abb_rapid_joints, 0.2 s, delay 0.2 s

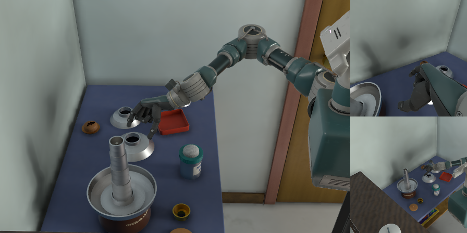R joints 94 48 -97 113 -138 57 -54, 621 -52 180, 33 60 -73, 87 -48 0, 51, tips 15 2 124, 15 91 125, 6 44 74, -10 41 66, -22 39 59. Torso joints 621. Base. Camera 322 929 1051, 14 -77 -63, -98 -19 0
MoveAbsJ [94.3,47.9,-96.6,112.7,-138.2,56.9,-54.2], vmax, fine, tool0;
g_MoveTo 50.7;
Set_thumb [14.8,1.8,124.2];
Set_index [15.2,91.2,125.4];
Set_middle [6.5,43.9,73.8];
Set_ring [-10.2,40.5,66.1];
Set_little [-21.8,39.5,59.4];
Set_torso [620.9];
Set_base [0.0,0.0,0.0];

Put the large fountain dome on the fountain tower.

MoveAbsJ [91.7,57.1,-100.2,110.0,-141.1,48.0,-57.1], vmax, fine, tool0;
g_MoveTo 50.8;
Set_thumb [14.9,1.9,124.3];
Set_index [15.3,91.4,125.4];
Set_middle [6.5,43.9,73.9];
Set_ring [-10.2,40.7,65.5];
Set_little [-20.9,39.5,60.1];
Set_torso [617.2];
Set_base [0.1,0.1,0.0];
